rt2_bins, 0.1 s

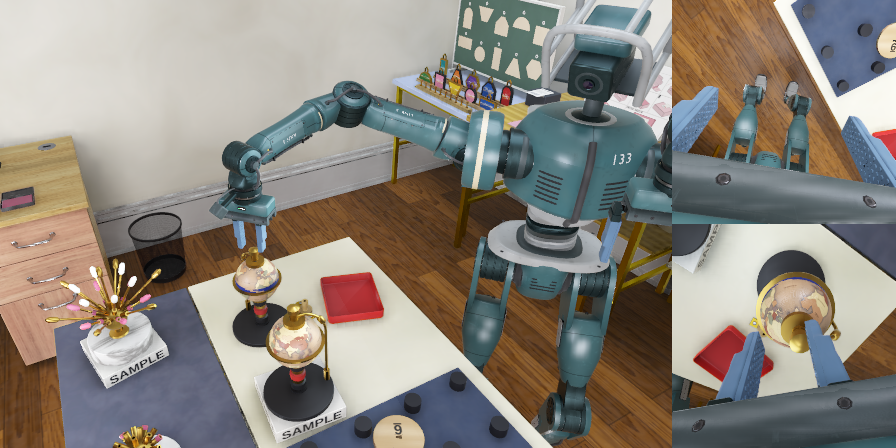R 354 -671 1059, -1 -1 -100, -3 -100 1, 38. L 479 44 1256, 0 0 -100, 0 -100 0, 110. Base. Camera 1189 -229 1723, -80 -24 -55, -28 96 -1

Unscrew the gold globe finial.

0 125 127 126 128 127 103 176 128 128 128 128 128 128 0 128 128 128
